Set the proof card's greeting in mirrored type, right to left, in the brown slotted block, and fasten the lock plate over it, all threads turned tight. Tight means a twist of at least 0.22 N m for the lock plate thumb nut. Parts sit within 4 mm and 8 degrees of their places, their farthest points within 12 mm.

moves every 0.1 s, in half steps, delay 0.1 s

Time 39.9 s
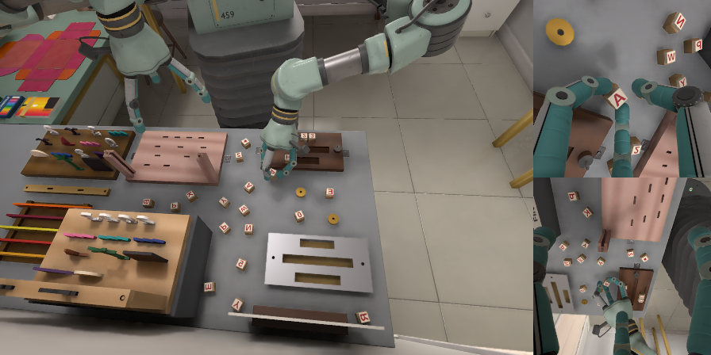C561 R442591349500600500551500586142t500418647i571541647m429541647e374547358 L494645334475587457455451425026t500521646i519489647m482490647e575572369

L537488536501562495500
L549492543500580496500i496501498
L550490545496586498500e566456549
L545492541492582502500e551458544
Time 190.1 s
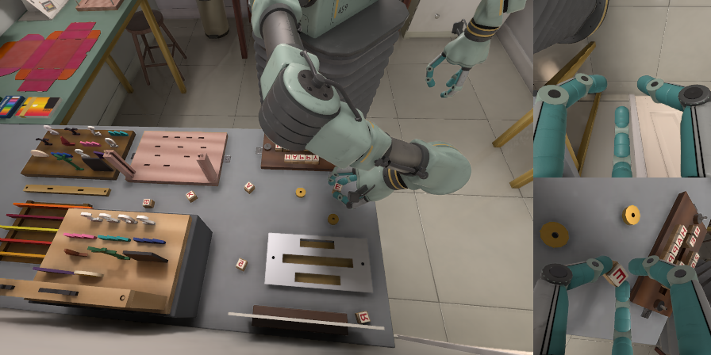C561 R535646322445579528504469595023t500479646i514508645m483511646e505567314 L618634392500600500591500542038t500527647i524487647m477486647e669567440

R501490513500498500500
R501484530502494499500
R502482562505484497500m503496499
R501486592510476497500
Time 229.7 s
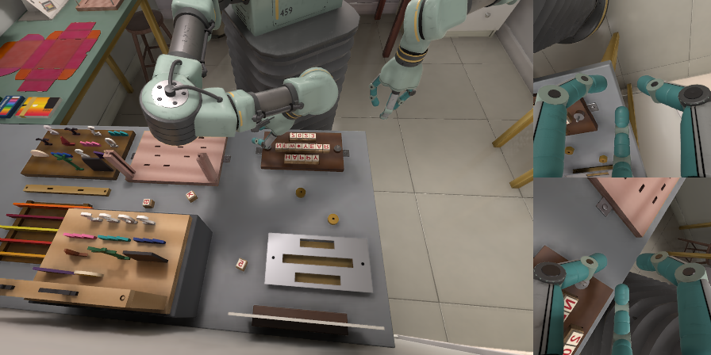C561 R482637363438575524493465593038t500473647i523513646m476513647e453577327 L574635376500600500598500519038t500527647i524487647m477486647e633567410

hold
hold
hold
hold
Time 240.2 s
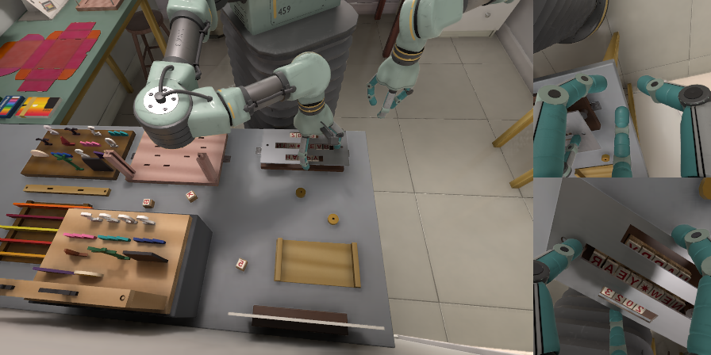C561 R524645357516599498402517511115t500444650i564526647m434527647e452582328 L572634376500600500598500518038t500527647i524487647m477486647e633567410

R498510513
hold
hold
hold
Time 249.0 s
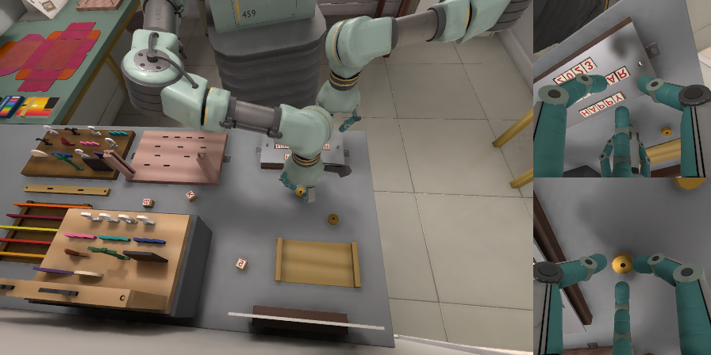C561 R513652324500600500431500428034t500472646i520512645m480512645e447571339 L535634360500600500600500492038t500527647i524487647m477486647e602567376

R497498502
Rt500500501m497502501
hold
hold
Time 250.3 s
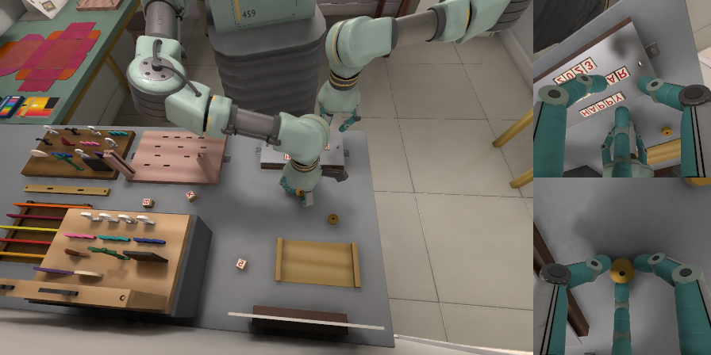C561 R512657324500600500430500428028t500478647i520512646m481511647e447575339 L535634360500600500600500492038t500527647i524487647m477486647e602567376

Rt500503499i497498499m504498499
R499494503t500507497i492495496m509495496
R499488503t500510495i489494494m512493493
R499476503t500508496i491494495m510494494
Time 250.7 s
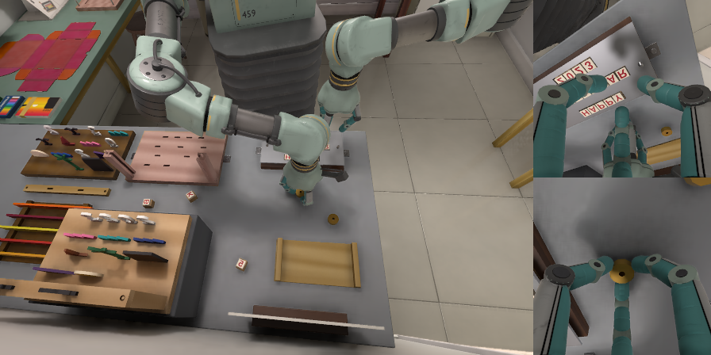C561 R513657324500600500430500428023t500481647i517510646m483510647e447574339 L535634360500600500600500492038t500527647i524487647m477486647e602567376

R498466501
R497462502t500509496i490494495m510494495
R497466502i489494494m511493494
R498476501t500510495i488494494
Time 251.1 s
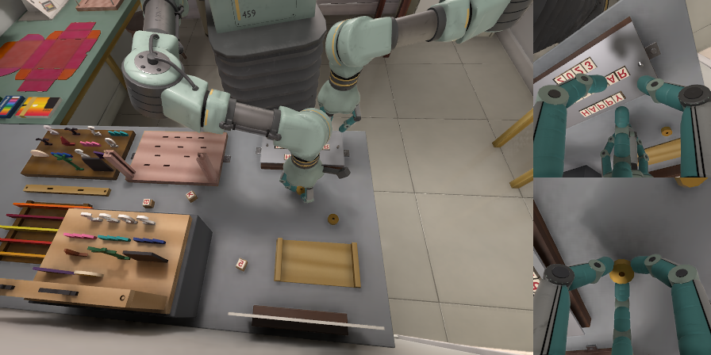C561 R513652324500600500431500428022t500481646i517510646m484509646e447570339 L535634360500600500600500492038t500527647i524487647m477486647e602567376

R499488503
hold
Rt500510496i489493494
hold
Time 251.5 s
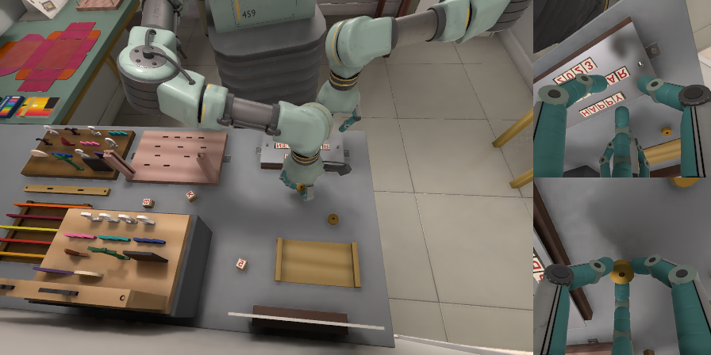C561 R513650324500600500430500428022t500481646i516510646m484509646e447570338 L535634360500600500600500492038t500527647i524487647m477486647e602567376

R497496502500498500500
R488488507500492500500
R475480512500482500500
R451474524500458500500
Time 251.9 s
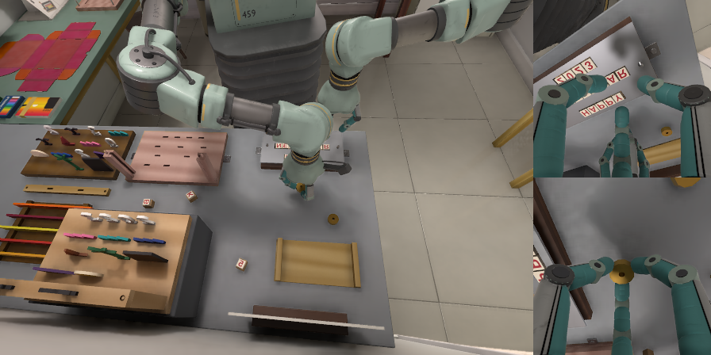C561 R512649325500600500433500426022t500481646i516510646m484509646e445568338 L535634360500600500600500492038t500527647i524487647m477486647e602567376

R430472534500434500500
R415472545500416500500
R414474555500408500500
R426478571500406500500
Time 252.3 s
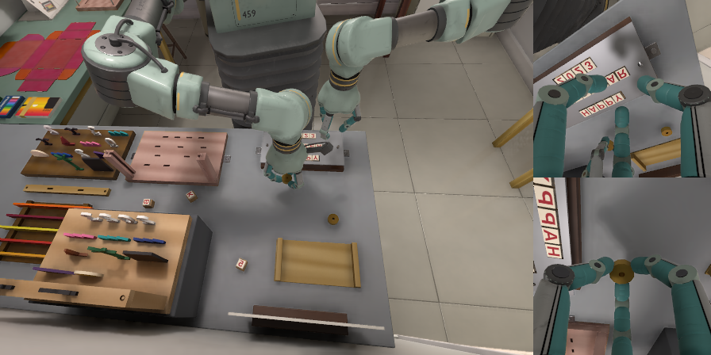C561 R499644331500600500470500405022t500481646i516510646m484509646e431561339 L535634360500600500600500492038t500527647i524487647m477486647e602567376

R443482585500406500500
R467488598501406502500
R487492603501408502500
R500498598501414502500
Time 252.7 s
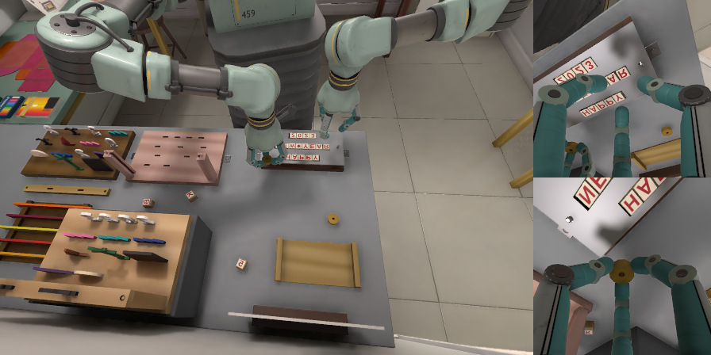C561 R490642347500600500531500405022t500481646i516510646m484509646e426555340 L535634360500600500600500492038t500527647i524487647m477486647e602567376

R503502584500426500500m511492494
R502506559500446500500
R501510534500464500500
R499506514
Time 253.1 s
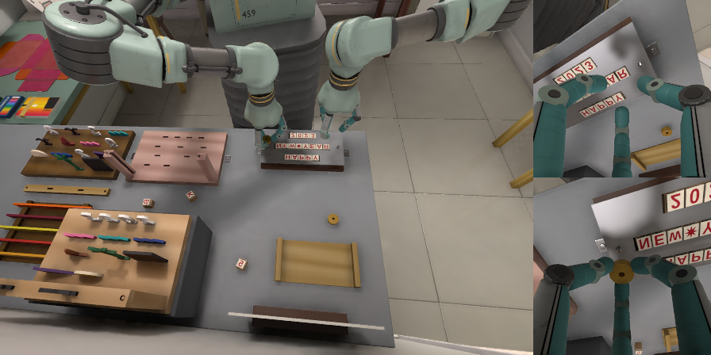C561 R490642361500600499569499427022t500481646i516510646m484509646e431553339 L535634360500600500600500492038t500527647i524487647m477486647e602567376

R500502507503494501500
hold
hold
hold
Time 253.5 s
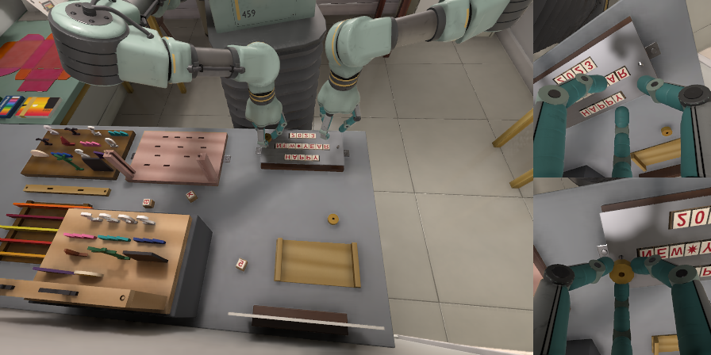C561 R491643362500600501572500431022t500481646i516510646m484509646e432554339 L535634360500600500600500492038t500527647i524487647m477486647e602567376

R498500501
R498506501
R498510501
R498512501
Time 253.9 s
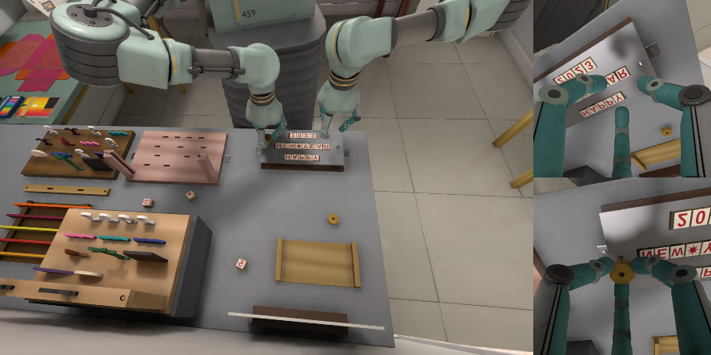C561 R491645362500600501572501431022t500481646i516510646m484509646e432555339 L535634360500600500600500492038t500527647i524487647m477486647e602567376

R498510501i490492494
R498510501
R498510501
R499510503
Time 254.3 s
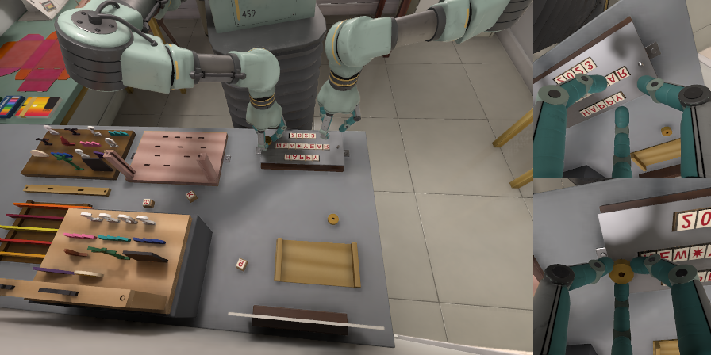C561 R490647362500600501572501431022t500481646i516509645m484509646e432556339 L535634360500600500600500492038t500527647i524487647m477486647e602567376

R499510503
R499508503e499514498
R498508501e497518499
R498506501
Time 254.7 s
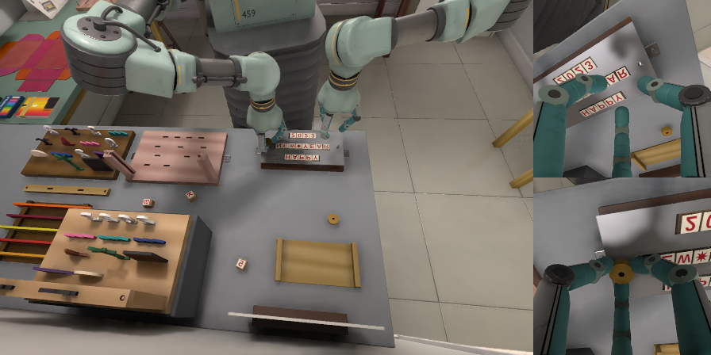C561 R490649362500600501572501431022t500481646i516509645m484509646e432559339 L535634360500600500600500492038t500527647i524487647m477486647e602567376

R499506503
R499498503
hold
hold
hold
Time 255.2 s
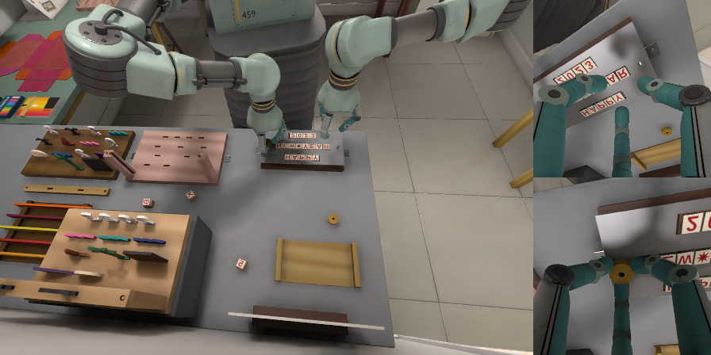C561 R490649362500600501572501431022t500481646i516509645m484509646e432559339 L535634360500600500600500492038t500527647i524487647m477486647e602567376

Ri490494495m510492494
hold
L499498498500498500500i500499500m499500500
L498502485500492500500
L497508463500482500500
L496518426500468500500
L496524391500452500500
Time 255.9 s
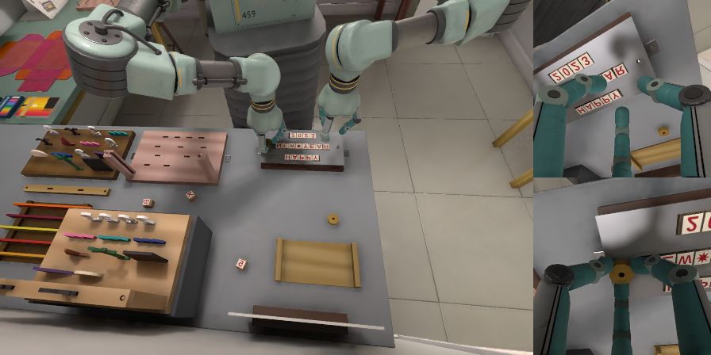C561 R491649362500600501572501431022t500481646i516510645m483509646e432559339 L534635357500600500600500496039t500527647i524486647m476486647e601568376

L494530369500442500500
L494532360497438499500
L493534358497436499500
L494534360497436499500
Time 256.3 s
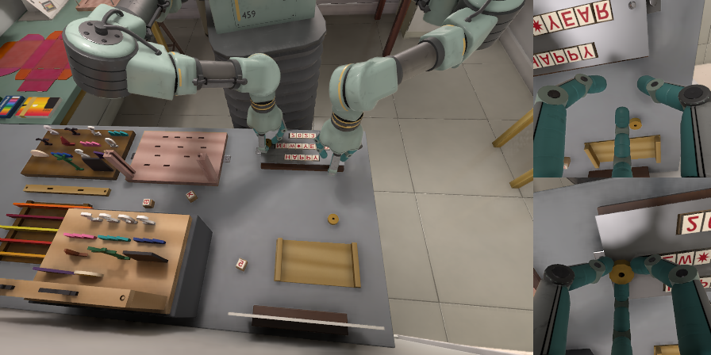C561 R490649362500600501572501431022t500481646i516510645m483509645e432559339 L533641331500600501594500535039t500527647i524486647m476486647e590574368

L496536370497442499500
L495534389497450499500
L497532428497462499500
L498528462497474499500
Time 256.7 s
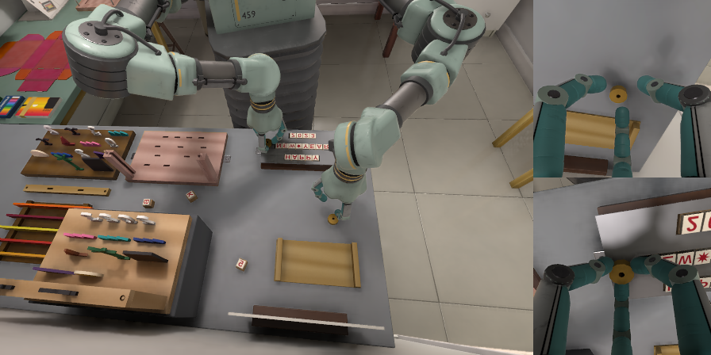C561 R490649362500600501572501431022t500481646i516510645m484509645e432559339 L532649307500600501575499566039t500527647i524486647m476486647e574580361

R499498503 L500518488
L501506497
hold
hold
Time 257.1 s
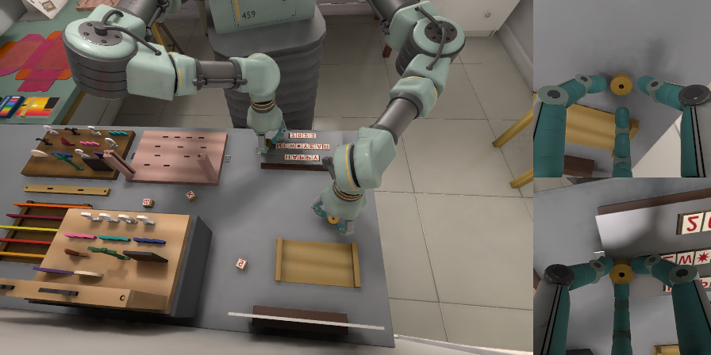C561 R490649362500600501572501431022t500481646i516510645m484509645e432559339 L532652304500600500570500572039t500527647i524486647m476486647e572582361

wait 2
L499508503
L499520503
L498526504
L499522505t500496500i496503500m504502500
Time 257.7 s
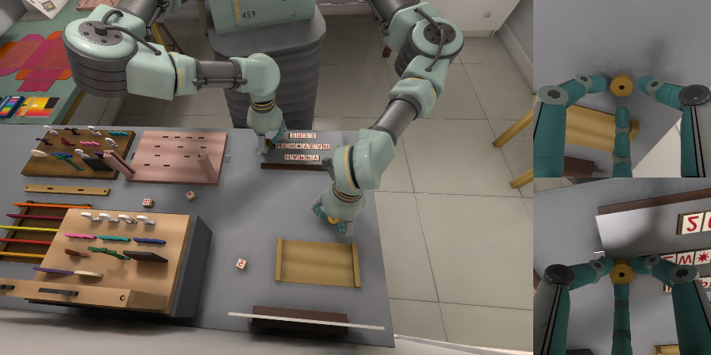C561 R490649362500600501572501431022t500481646i516510645m484509645e432559339 L532654304500600500570500572039t500527647i524486647m476486647e572583361

L500512504t500495500m505503500
L499506503t500495500i496503500
Lt500495500i495503500m505503500
L499498503t500495500i495503500m505502500
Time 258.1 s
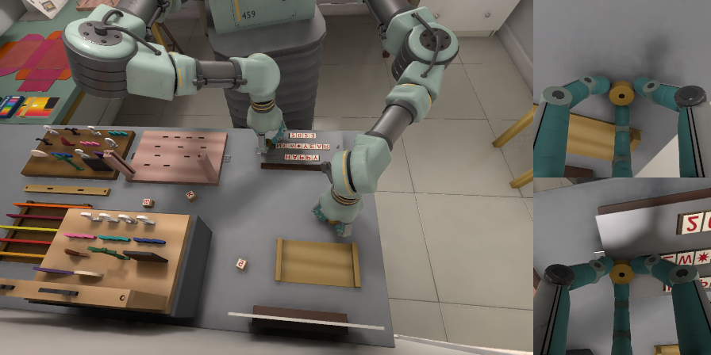C561 R490649362500600501572501431022t500481646i516510645m484509645e432559339 L532657304500600500570500572029t500522647i520488647m480489647e571585361

Lt500497499i496502498m504502498
Lt500494497i492504496m508504496
Rt500511495i490493495m510491495 L499494503t500492496i489507494m511507494
L499488503t500493497i491505496m508505496
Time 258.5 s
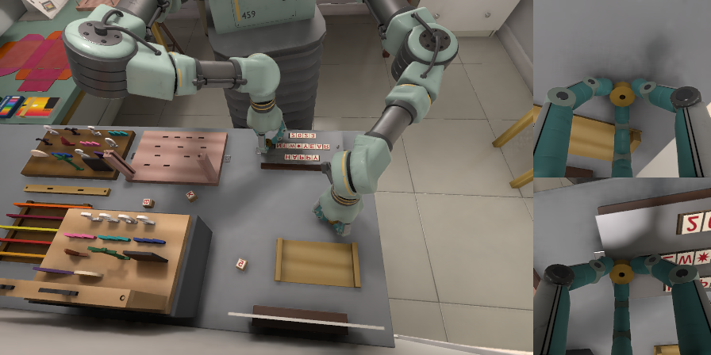C561 R490649362500600501572501431022t500481646i516510645m484509645e432559339 L532657304500600500570500572023t500519646i517490646m483490646e571585361

L499476503
L499466503i492505496
L499462503
L499464503
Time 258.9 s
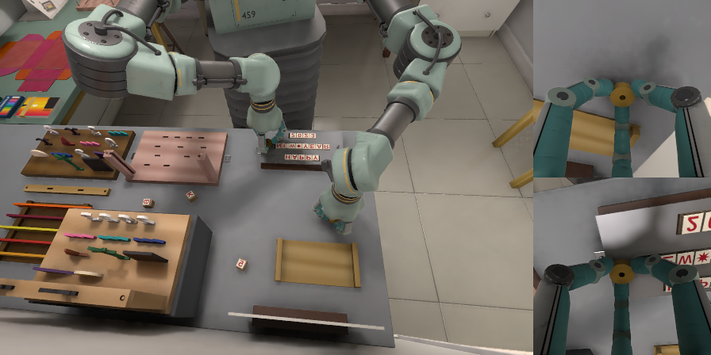C561 R490649362500600501572501431022t500481646i516510645m483509646e432559339 L532653304500600500570500572022t500519646i517490646m484490646e572582361

L499476503
hold
hold
hold
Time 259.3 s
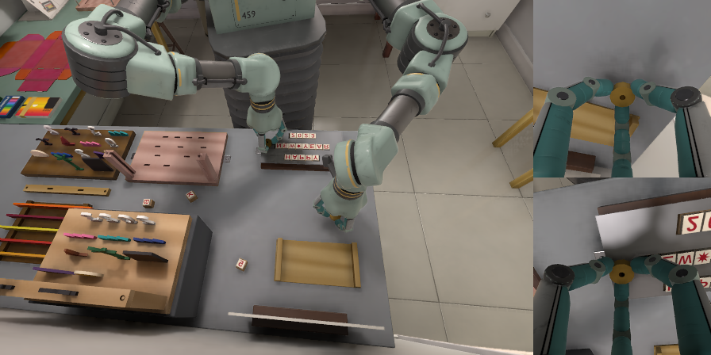C561 R490649362500600501572501431022t500481646i516510645m483509646e432559339 L532650304500600500570500572022t500519646i517490646m484490646e573580361

L502490515
L506482534500502500500
L514476571500508500500
L519478603500514500500
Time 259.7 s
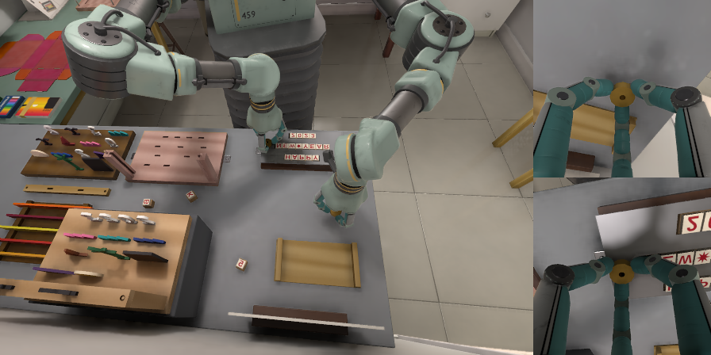C561 R490649362500600501572501431022t500481646i517510645m484509646e432559339 L533648309500600500571500570022t500519646i517490646m484490646e578579363

L522480628501518502500
L523480637501518502500t500492497i491507496m509506496
L525480641503518501500i489507495m510507495
L524482639502520499500t500490496i488508494m511508494e572488551
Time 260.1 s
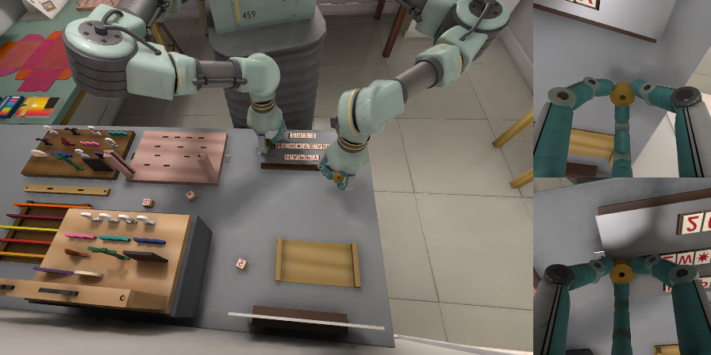C561 R490649362500600501572501431022t500481646i516510645m483509646e432559339 L538644334500600500579501562022t500519646i517491646m484491646e596578372

L522484628502518499500e560488546
L518488613502516499500e549492541
L512498579503512501500e533502529
L507504547
